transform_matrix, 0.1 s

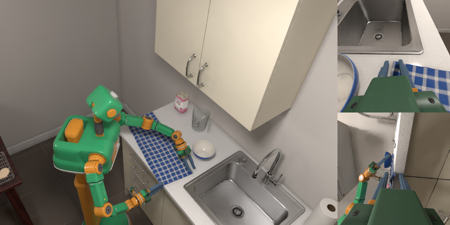R 406 -28 0, 70 72 -1, 0 -1 -100, 30. L 575 108 34, 53 -49 -69, -64 -76 5, 28. Camera 493 -1044 1597, -6 72 -69, 99 14 7
right matrix: 0.718 -0.003 0.696 0.406 -0.696 -0.011 0.718 -0.028 0.006 -1.000 -0.010 0.000; gripper: 0.030
left matrix: 0.551 -0.644 0.531 0.575 -0.417 -0.763 -0.494 0.108 0.723 0.051 -0.688 0.034; gripper: 0.028

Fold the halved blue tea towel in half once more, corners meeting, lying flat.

right matrix: 0.718 -0.003 0.696 0.406 -0.696 -0.012 0.718 -0.028 0.006 -1.000 -0.011 0.000
left matrix: 0.551 -0.643 0.532 0.576 -0.417 -0.764 -0.493 0.108 0.723 0.050 -0.689 0.034
